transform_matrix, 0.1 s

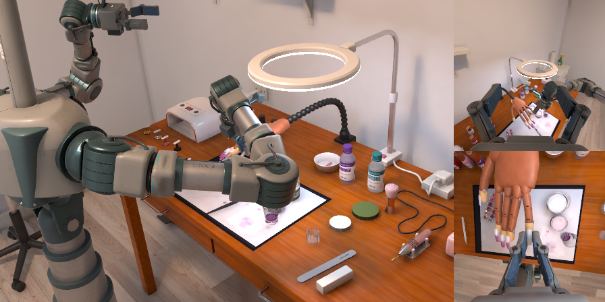R 491 -201 184, 33 9 -94, -4 -99 -11, 11. L 409 5 553, 54 -84 -7, -84 -54 -4, 96. Base. Camera -427 -1076 915, 60 62 -50, 67 -73 -10
right matrix: 0.944 -0.041 0.327 0.491 -0.075 -0.993 0.095 -0.201 0.320 -0.114 -0.940 0.184; gripper: 0.011
left matrix: 0.008 -0.840 0.542 0.409 -0.081 -0.541 -0.837 0.005 0.997 -0.037 -0.072 0.553; gripper: 0.096
base: 0.000 0.000 0.000

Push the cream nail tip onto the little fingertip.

right matrix: 0.943 -0.040 0.329 0.492 -0.073 -0.993 0.088 -0.201 0.323 -0.107 -0.940 0.184; gripper: 0.021
left matrix: 0.009 -0.840 0.542 0.410 -0.080 -0.541 -0.837 0.005 0.997 -0.036 -0.072 0.553
